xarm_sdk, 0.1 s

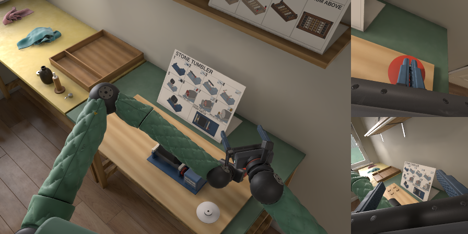R 660 -144 447, 75 66 -7, 66 -75 2, 110. L 783 -133 91, 79 -13 -60, -9 -99 9, 4. Base. Camera -13 -311 1248, 57 35 -74, 52 -86 0
right.set_servo_cartesian([659.6, -144.3, 446.8, 167.7, -85.8, 53.9])
right.set_gripper_position(850)
left.set_servo_cartesian([783.0, -133.3, 90.8, 171.1, -52.6, 1.9])
left.set_gripper_position(31)
base.move(0.0, 0.0, 0.0)

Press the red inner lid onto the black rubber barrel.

right.set_servo_cartesian([659.4, -143.8, 446.8, 168.1, -85.8, 53.4])
left.set_servo_cartesian([779.4, -111.4, 135.9, 161.5, -46.8, 13.2])
left.set_gripper_position(0)
